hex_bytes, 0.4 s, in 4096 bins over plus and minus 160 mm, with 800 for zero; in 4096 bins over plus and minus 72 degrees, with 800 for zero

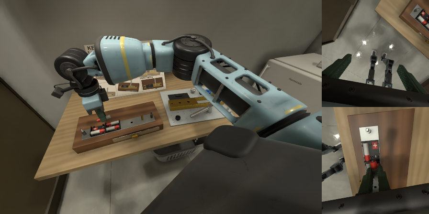R -227 339 304, 1 100 0, -46 1 89, 13. L -292 166 22, 0 100 0, 76 0 65, 110. Base. Head -40 43. Camera 450, 0 69 73, 100 0 0

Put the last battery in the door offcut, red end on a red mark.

97684B8E28088048CAFFF800800800800800800000800800800800800
